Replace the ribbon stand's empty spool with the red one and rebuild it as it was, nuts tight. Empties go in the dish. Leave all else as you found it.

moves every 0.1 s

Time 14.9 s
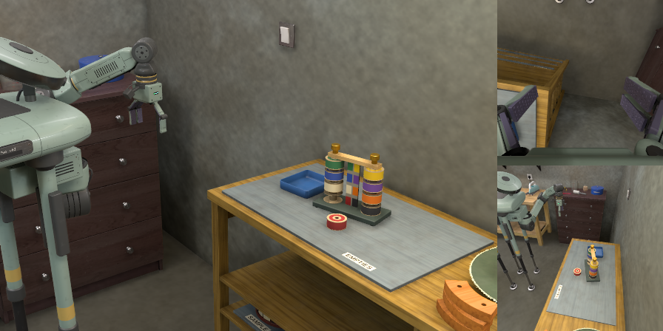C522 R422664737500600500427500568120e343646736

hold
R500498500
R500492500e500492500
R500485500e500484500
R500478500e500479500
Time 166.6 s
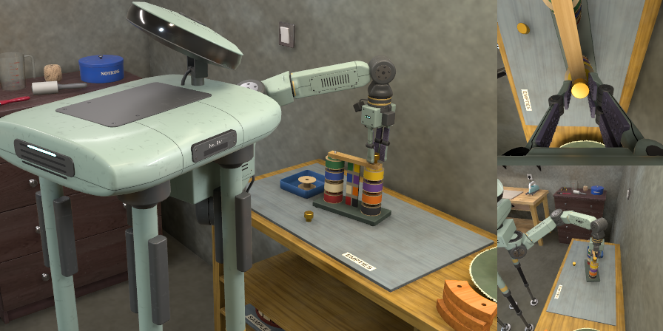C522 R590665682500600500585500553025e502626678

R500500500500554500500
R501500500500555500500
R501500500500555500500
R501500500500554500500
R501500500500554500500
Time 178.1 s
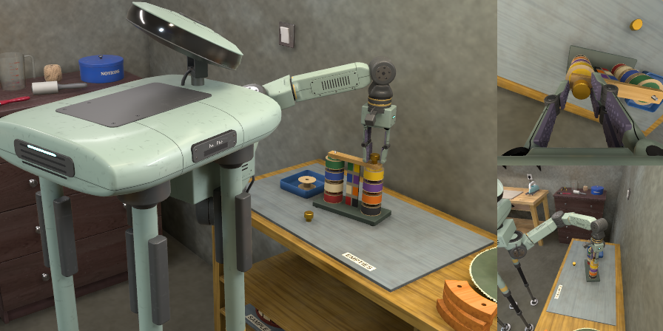C522 R590666682500600500408500540034e503628679

R500500500500452500500
R500500500500452500500
R500500500500451500500
R500499501500451500500e499497499
R500499500500450500500
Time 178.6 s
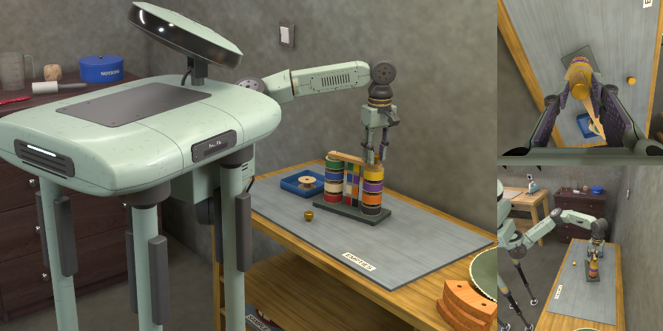C522 R590666682500600500413500450034e502624677

R500500500500451500500e500502501
R500500500500451500500
R500501500500451500500e499498499
R500500500500451500500e500503501
R500500500500451500500
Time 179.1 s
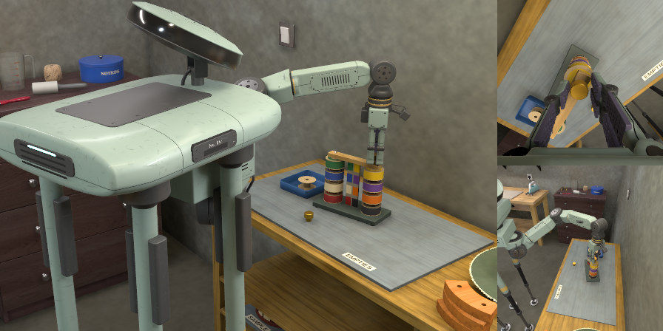C522 R590666682500600500489500401034e502624677

R500500500500451500500e499499500
R500499500501462500500e501506503
R500500501500483500500
R500501500
hold
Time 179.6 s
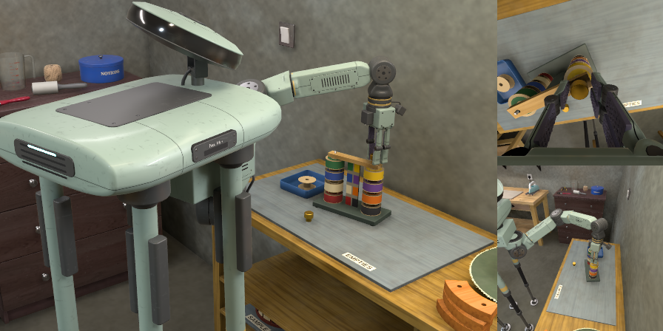C522 R590666682500600500541500409034e502625678

R500500500500500500482
hold
R500500500
hold
hold
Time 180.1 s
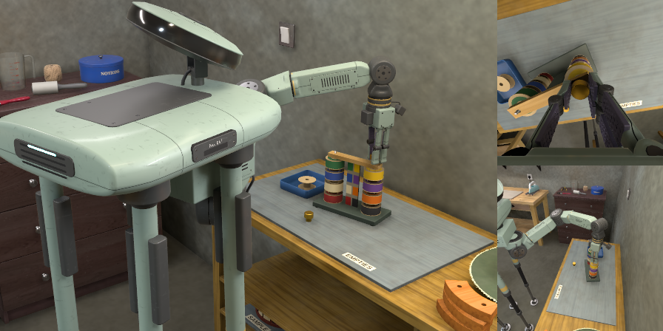C522 R590666682500600500541500409025e502625678

hold
hold
hold
R500500499500512500500
R500500499500533500500
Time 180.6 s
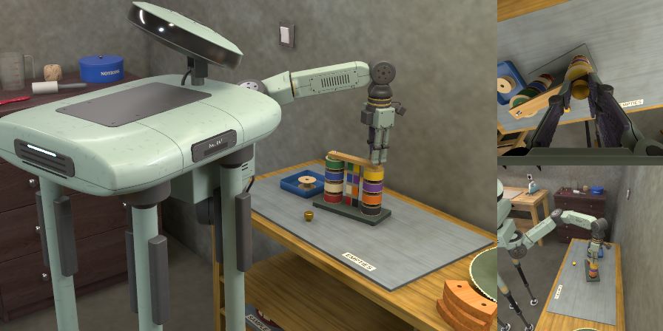C522 R590666682500600500535500406025e502625678

R500500499500547500500
R500500499500551500500
R500500499500552500500
R500500499500551500500
R500500499500550500500
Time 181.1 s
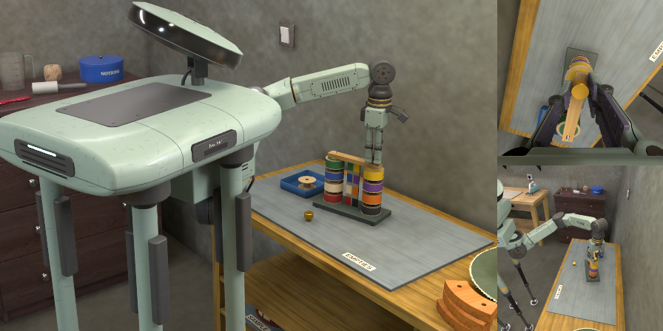C522 R590666682500600500445500417025e503631680

R500500499500550500500
R500500499500551500500e501504501
R500500500500484500500e499497499
hold
hold
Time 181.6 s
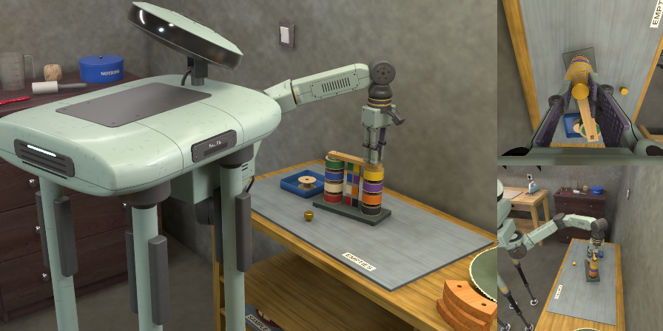C522 R590666682500600500425500434025e504633681

hold
hold
R500500500500511500500
R500500500500523500500
R500500500500523500500
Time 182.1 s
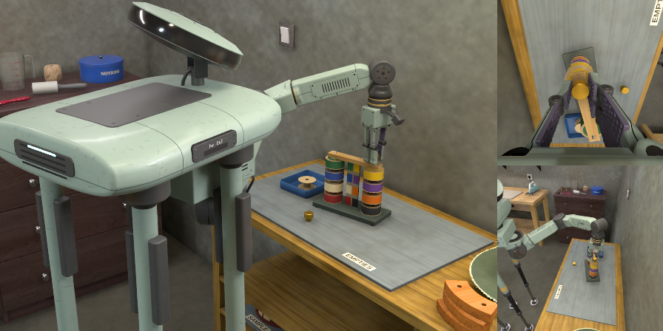C522 R590666682500600500417500444025e504633681

R500500500500518500500
R500500500500511500500
hold
hold
R500500499500502500514
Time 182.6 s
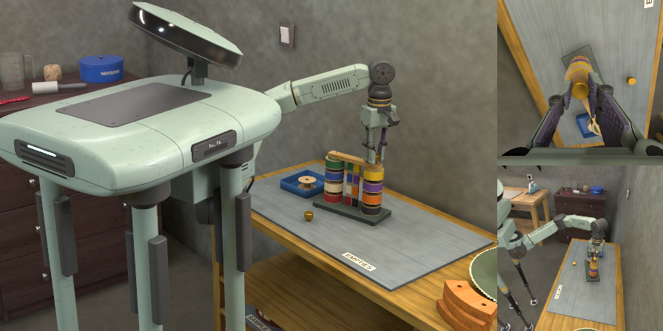C522 R590666682500600500409500458024e504634681

hold
hold
hold
R500500501
hold
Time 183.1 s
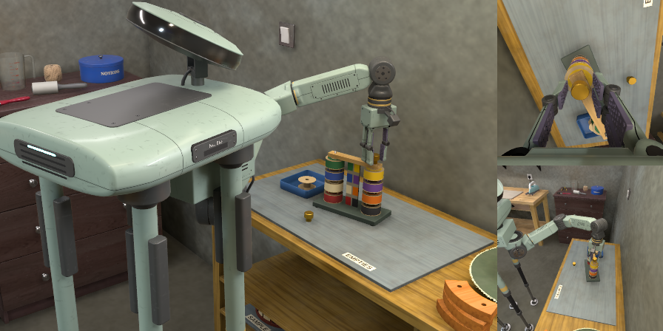C522 R590666682500600500409500459039e504634681

R500499500
R500493500
R500487501
R499483504500498500500
R497483508500495500500
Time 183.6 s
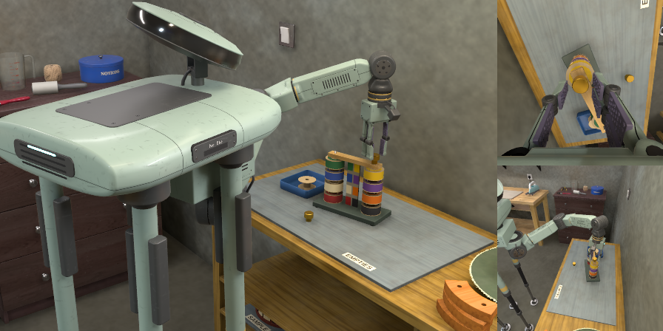C522 R589661683500600500409500458039e505632680

R488489512500487500500
R477496513500479500500
R463504507500471500500
R454510497500466500500
R450515490500463500500
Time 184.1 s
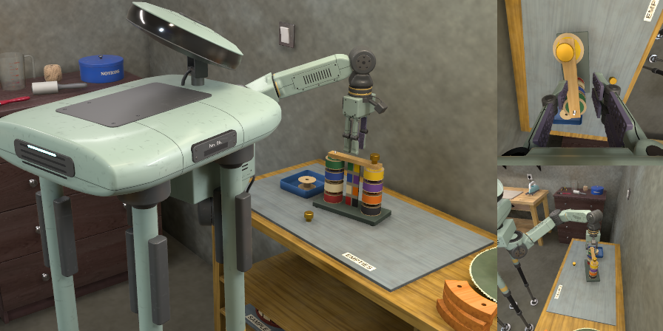C522 R574660686500600500436500423039e489630682

R450519487500463500500
R453524486499464500500
R457530485499463500500
R463539486499462500500
R471545489499463500500
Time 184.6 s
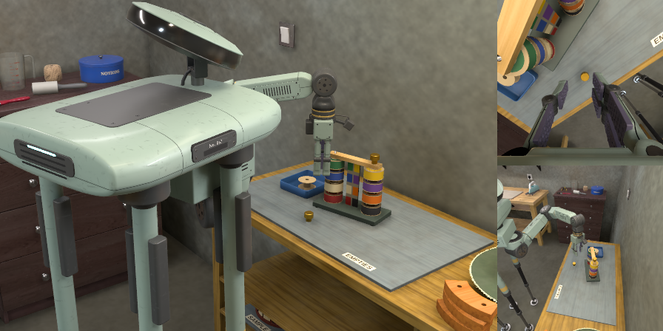C522 R550675679501600501501501400039e461631679

R481548493499463501500
R489546496499464500500
R494538498499465500500
R498525499499469500500
R500514499500477500500
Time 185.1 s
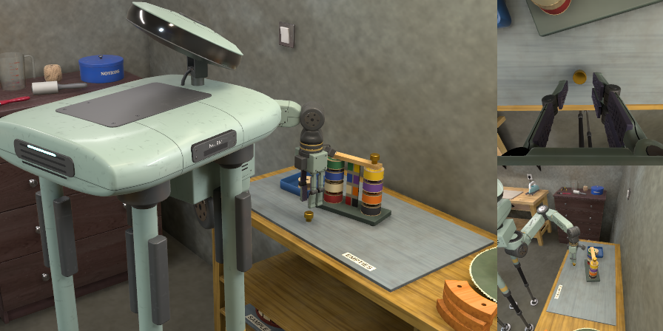C522 R544697676500600500562500422039e453633677

R500507500500486500500
R500503500500494500500
hold
hold
hold
hold
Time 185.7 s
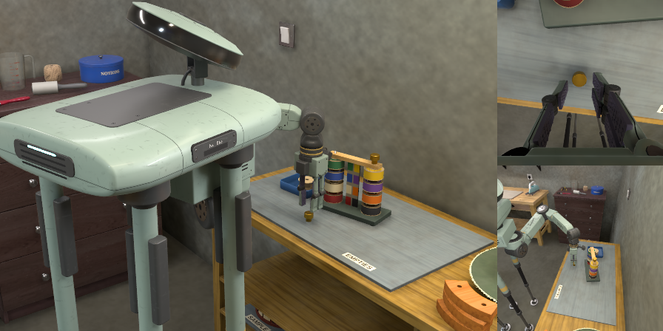C522 R544699676500600500572500430039e454632677

R500503501
R500508501
R500515501
R500519500
R500517500
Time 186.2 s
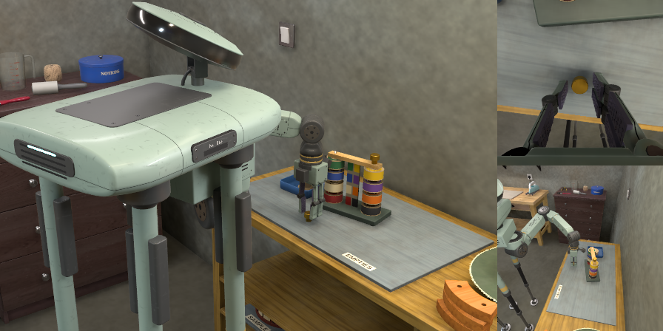C522 R544706677500600500572500430039e454635678

R500511500
R500506500
R500503500500500500482
hold
hold
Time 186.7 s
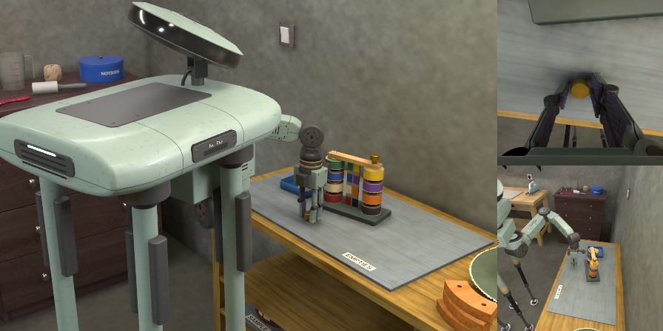C522 R544709677500600500572500430031e454636679

hold
hold
hold
R500499500
R500493500
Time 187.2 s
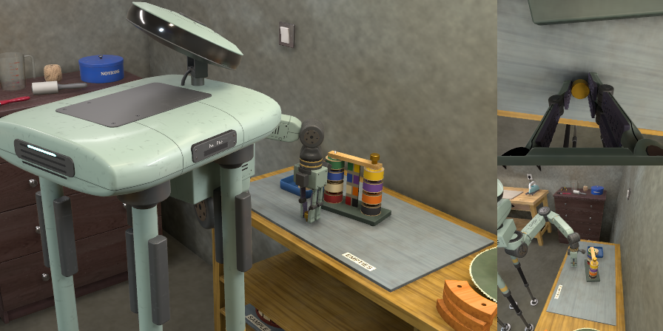C522 R544708676500600500572500430025e454636679

R501485500500499500500
R504475500500493500500
R507465500500484500500e505494500
R509460502500472500500e507496501
R510460504500462500500e511497502
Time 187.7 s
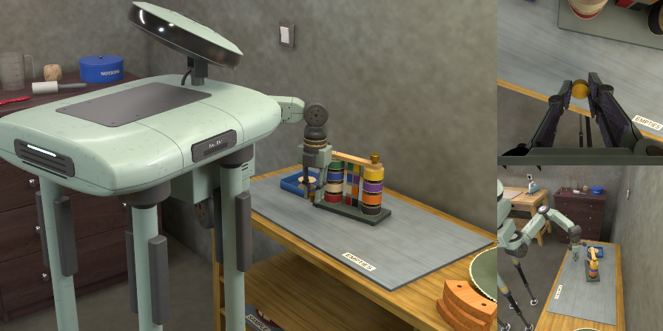C522 R547691677500600500590500457025e456632678

R512461507500457500500e514492501
R513462511500454500500e516492502
R513464515500452500500e516484498
R514466518500452500500e518487499
R515469522500453500500e520487499
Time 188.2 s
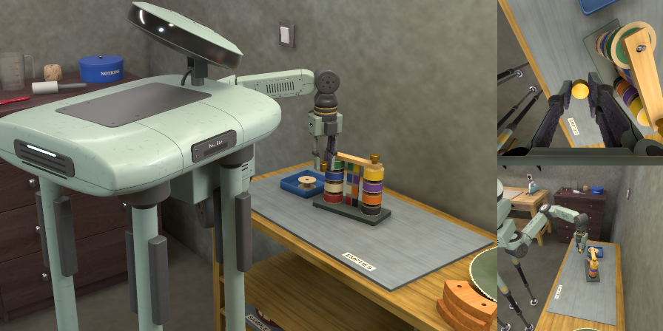C522 R554671685500600500590500544025e464627678

R515473527500453500500e521490500
R515478531501453500500e523493501
R517483533501452500500e524491499
R515491528501456500500
R512497522501460500500
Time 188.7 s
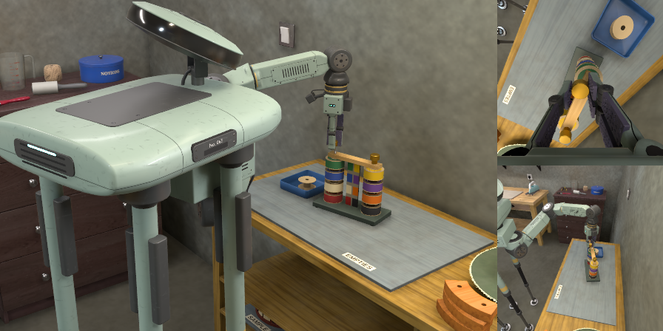C522 R562662701500600500524500597025e477621678

R508501513501471500500
R504502506501482500500
R502502502500491499500
R501501500500498499500
hold
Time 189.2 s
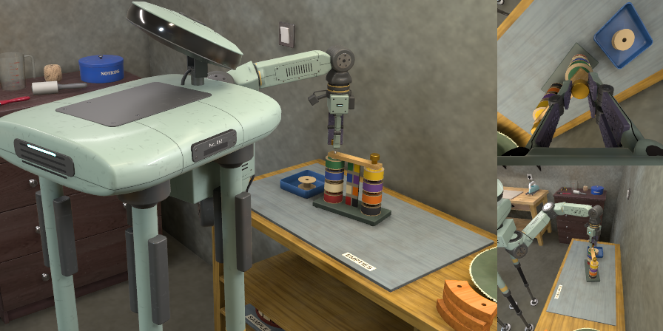C522 R564662703500600500501500600025e480619677

hold
hold
R500500500500501500500
R500501499500504500500
R500502499500505500500
R500503500
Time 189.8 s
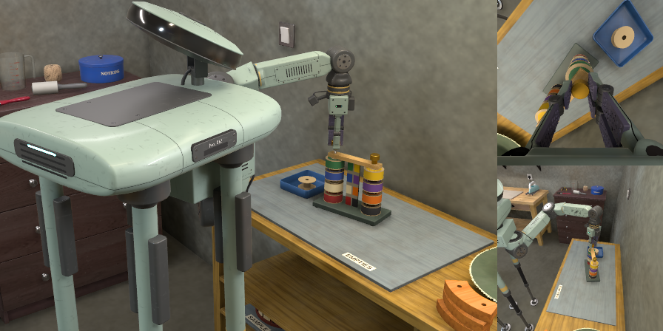C522 R564663703500600500506500600025e479620677

R500504500
R500504500
R500503500
R500503500
R500503500
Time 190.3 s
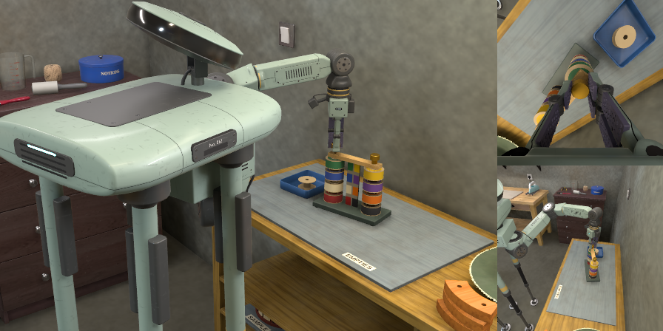C522 R564665703500600500506500600025e479621677

hold
hold
R500501500500523500500
R500501500500546500500
R500501500500554500500
R500501500500554500500
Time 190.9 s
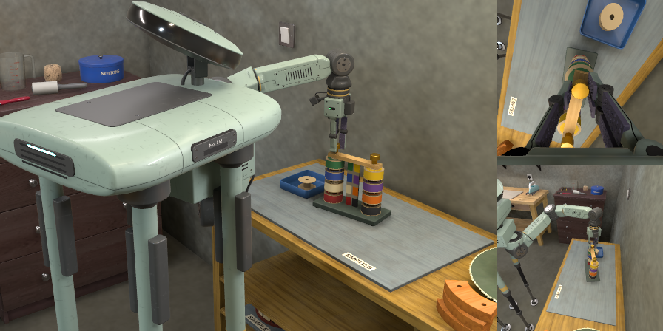C522 R564665703500600500557500582025e479624679

R500501500500554500500e502516507
R500501500500554500500
R500501500500555500500
R500501500500556500500
R500501500500555500500
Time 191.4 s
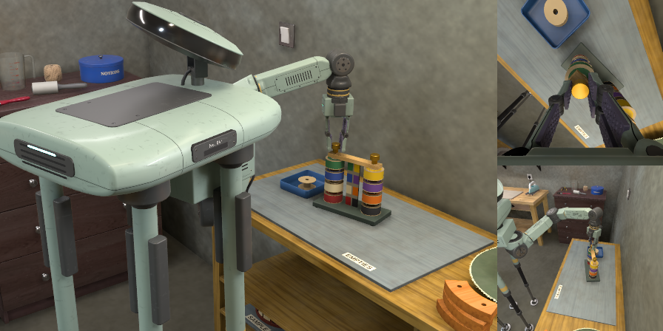C522 R564665703500600500600500494025e481632682

R500501500500555500500e500502501
R500501500500555500500
R500501500501556500500
R500501500500553500500e499498499
R500501500500553500500
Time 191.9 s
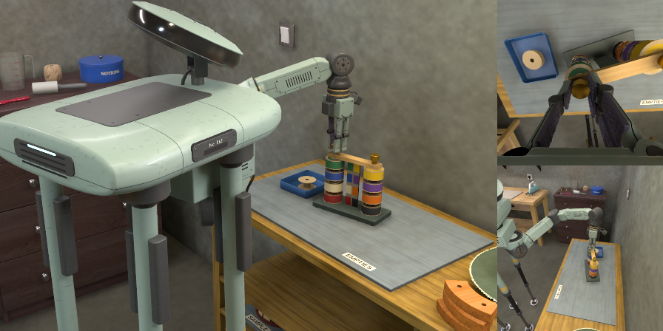C522 R564665703500600500545500411025e481633683

R500501500500554500500
R500501500500555500500e499497499
R500501499500554500500
R500501499500555500500
R500501500500554500500e499498499
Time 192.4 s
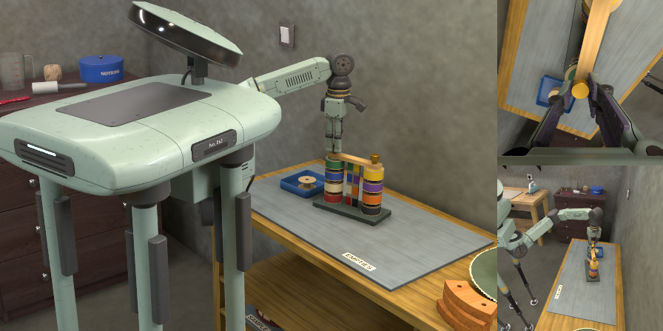C522 R564665703500600500447500415025e481634683

R500501500500554500500
R500501500500554500500e500503501
R500501500500555500500e499498499
R500501499500555500500e499498499
R500501500500554500500
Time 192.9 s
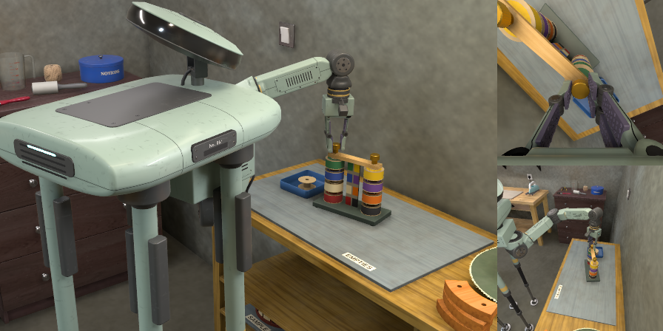C522 R564665703500600500400500503025e481633683

R500501500500554500500e498498499
R500501500500553500500
R500501500500553500500
R500501500500551500510
R500501500500531500509
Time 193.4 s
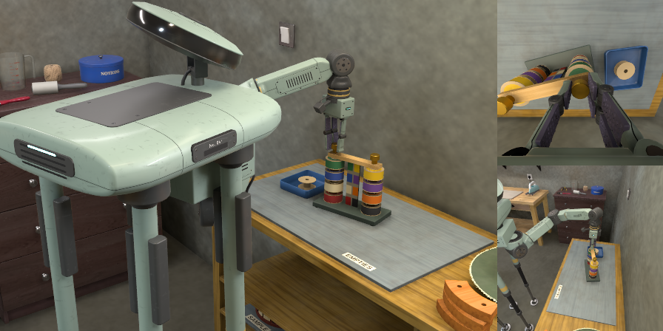C522 R564665703500600500449500586026e482635684

R500501500500511500500
hold
R500500500500496500500
R500500500500477500500
R500500500500457500500e496489496
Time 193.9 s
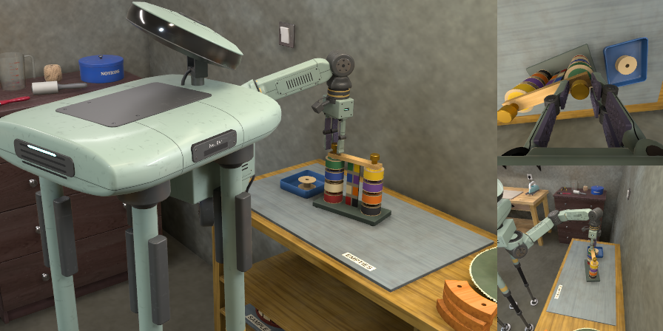C522 R564666703500600500445500584034e482635684

R500499500500446500500
R500499500500445500500
R500500500500446500500
R500500500500446499500
R500500500500445499500
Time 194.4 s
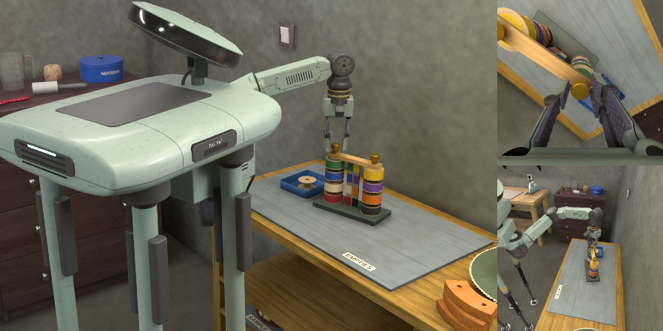C522 R564666703500600500400500496034e480628681

R500500500500445500500
R500500500500446500500
R500500500500445500500e499494497
R499500500500446500500
R500500500500445500500e500500500
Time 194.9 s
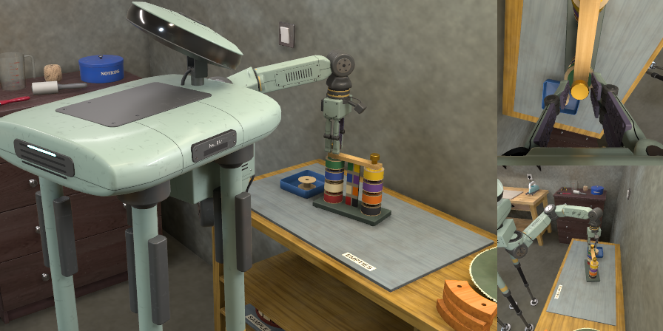C522 R564666703500600500453500412034e479623679

R500500500500446500500e500503501
R500500500500446500500e499499499
R500500500500445500500e500501501
R500500500500446500500
R500500500500445500500e500502501
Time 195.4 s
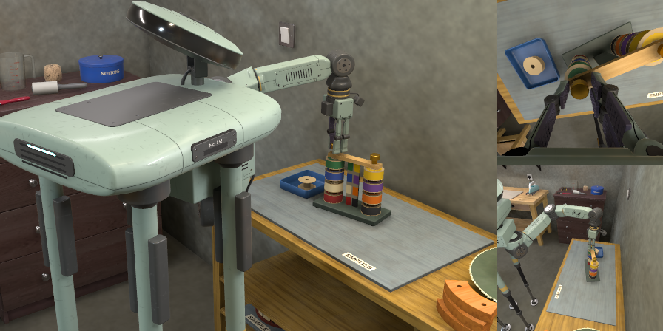C522 R564666703500600500552500415034e479623679

R500500500500445500500
R500500500500446500500e500501500
R500500500500446500500e500502501
R500500500500445500500e500499499
R500500500500445500500e500500500
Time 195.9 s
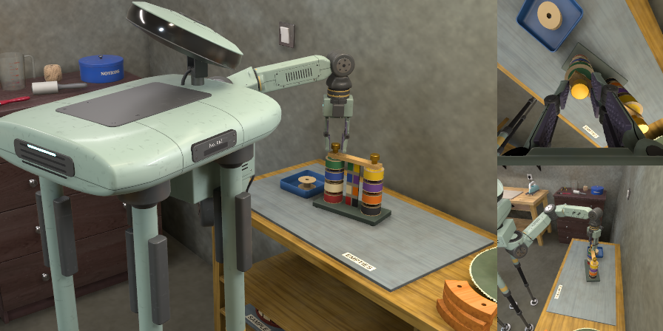C522 R564666703500600500600500492034e479623679

R500500500500446500500e500501501
R500500500500445500500e500503502
R500500500500445500500
R500500500500445500500
R500500500500446500500e500491495
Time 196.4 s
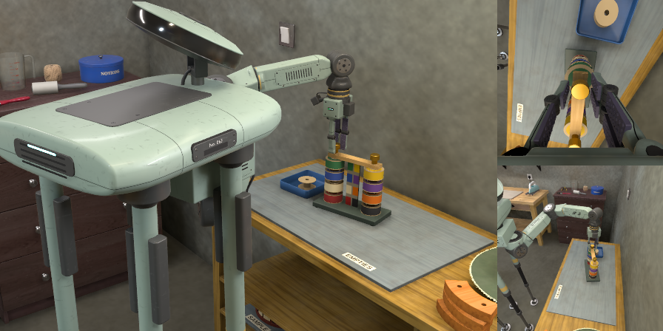C522 R564666703500600500558500582034e479621678

R500500500500449500500e500501500
R500500501500469500500
R500500500500490500500
hold
R500500500500500500500
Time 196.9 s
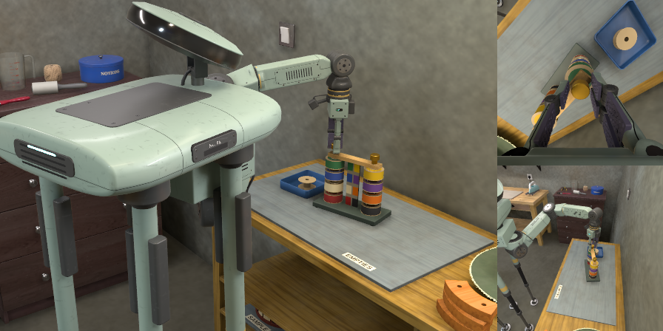C522 R564666703500600500503500600034e479621678

R500500501500500500486
hold
hold
hold
R500500500
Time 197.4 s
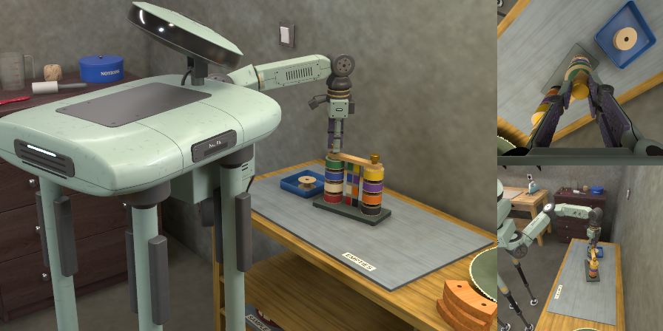C522 R564666703500600500502500600025e479621678

hold
R500500500500504500494
R500500500500523500500
R500500500500544500500
R500500500500553500500e501517508
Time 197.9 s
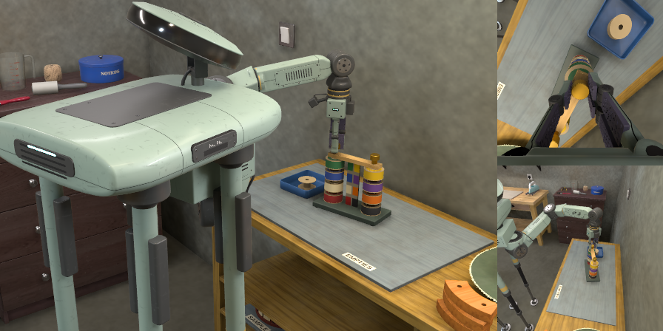C522 R564666703500600500536500593025e479624679

R500500500500554500500
R500500500500555500500
R500500500500555500500
R500500500500555500500
R500500500500555500500
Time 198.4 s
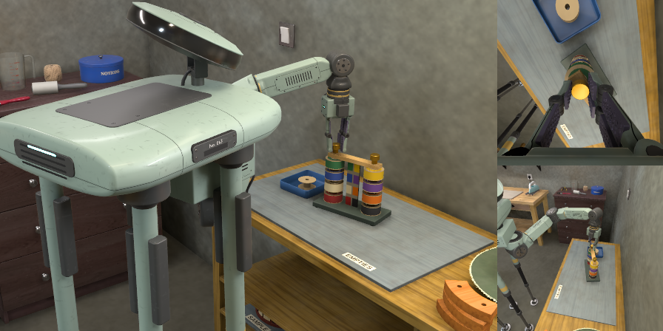C522 R564666703500600500599500516025e480631682

R500500500500554500500
R500500500500555500500e500500500
R500500500500555500500
R500500500500554500500e501503501
R500500500500555500500e499497499
